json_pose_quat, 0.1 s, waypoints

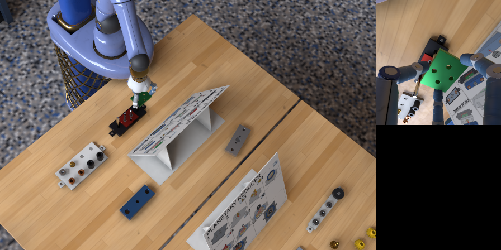R 342 -106 144, 0 1 -100, 100 0 0, 63, tips 0 -25 145, 42 23 146, -40 23 146. Base. Camera 967 -740 1734, -22 38 -90, 73 67 11
{"arm": {"position": [0.342, -0.106, 0.144], "rotation": [0.003, -0.706, -0.709, -0.005], "gripper": 0.063, "thumb": [0.000, -0.025, 0.145], "index": [0.042, 0.023, 0.146], "middle": [-0.040, 0.023, 0.146]}, "base": [0.000, 0.000, 0.000]}

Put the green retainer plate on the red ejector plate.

{"arm": {"position": [0.336, -0.167, 0.111], "rotation": [0.001, -0.732, -0.681, -0.002], "gripper": 0.048, "thumb": [0.000, -0.024, 0.145], "index": [0.021, 0.021, 0.142], "middle": [-0.020, 0.021, 0.142]}}
